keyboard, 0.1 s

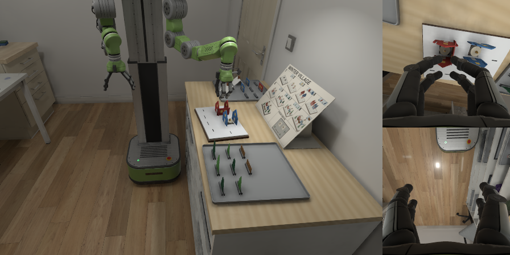R -379 518 1129, 0 100 0, 99 0 11, 126, tips 18 -74 147, 18 74 147, -18 74 147, -18 -74 147. L 182 531 1080, 0 100 1, 32 1 -95, 14, tips 18 15 146, 18 -15 147, -18 -15 147, -18 16 146. Base. Camera 1524, 1 57 82, 100 -3 0

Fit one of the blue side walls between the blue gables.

L> d11 r1 w17 q4
